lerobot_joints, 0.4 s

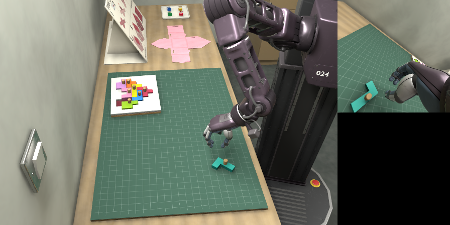R joints -46 143 13 129 80 -71 166, 369 -318 73, 0 -1 -100, -2 -100 1, 22, tips 12 22 105, 20 56 105, 5 57 106, -8 34 55, -18 33 50. Torso joints 617. Base. Camera 1039 -305 788, -72 -18 -67, -23 97 -1
{"j1.pos": -45.6, "j2.pos": 142.6, "j3.pos": 13.0, "j4.pos": 129.3, "j5.pos": 80.0, "j6.pos": -70.9, "j7.pos": 165.6, "grip.pos": 27, "thumb_x.pos": 12.5, "thumb_y.pos": 21.9, "thumb_z.pos": 104.8, "index_x.pos": 19.9, "index_y.pos": 56.3, "index_z.pos": 105.2, "middle_x.pos": 5.0, "middle_y.pos": 56.6, "middle_z.pos": 105.6, "ring_x.pos": -8.2, "ring_y.pos": 33.7, "ring_z.pos": 55.4, "little_x.pos": -18.0, "little_y.pos": 33.1, "little_z.pos": 49.7, "t1.pos": 617.2, "forward.pos": 0.0, "left.pos": 0.0, "turn_left.pos": 0.0}

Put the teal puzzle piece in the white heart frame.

{"j1.pos": -52.9, "j2.pos": 143.4, "j3.pos": 21.6, "j4.pos": 126.8, "j5.pos": 76.1, "j6.pos": -73.7, "j7.pos": 163.5, "grip.pos": 27, "thumb_x.pos": 12.8, "thumb_y.pos": 22.0, "thumb_z.pos": 104.7, "index_x.pos": 19.9, "index_y.pos": 56.8, "index_z.pos": 105.2, "middle_x.pos": 5.5, "middle_y.pos": 56.6, "middle_z.pos": 105.6, "ring_x.pos": -8.2, "ring_y.pos": 34.0, "ring_z.pos": 55.2, "little_x.pos": -17.9, "little_y.pos": 33.1, "little_z.pos": 49.8, "t1.pos": 617.8, "forward.pos": 0.0, "left.pos": 0.0, "turn_left.pos": 0.0}
